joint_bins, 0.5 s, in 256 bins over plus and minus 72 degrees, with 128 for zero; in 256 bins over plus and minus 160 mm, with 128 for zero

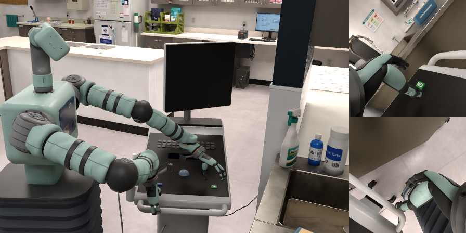R joints 70 36 -89 105 -140 80 -14, 402 -27 992, 21 65 -73, -5 -74 -67, 53, tips 12 6 104, 18 73 106, 4 72 105. L joints 85 -2 146 54 -19 -63 -99, 638 187 979, 26 -17 -95, -79 52 -31, 70, tips 13 2 104, 18 -80 105, 3 -81 106. Torso joints 425. Camera 440 -1189 1760, 1 94 -34, 100 -1 2

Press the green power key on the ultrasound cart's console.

128 128 128 128 128 128 128 169 128 128 128 128 128 128 128 128 128 128 128 128 128 128 128 128 107 163 65 100 131 99 112 128 95 117 128
